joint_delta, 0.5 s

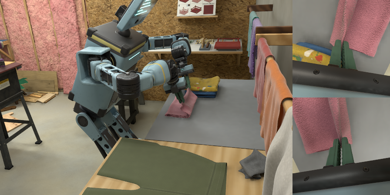R joints 114 46 -90 125 73 -73 -13, 461 -124 929, 28 23 -93, 95 5 30, 5. L joints 116 38 -92 125 70 -76 0, 456 84 929, 31 -21 -93, -95 -5 -30, 4. Torso joints 406. Base. Camera 762 -1466 1512, -32 87 -38, 94 32 -7

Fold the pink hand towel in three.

R448523462596343506589502 L465496445584355491600497
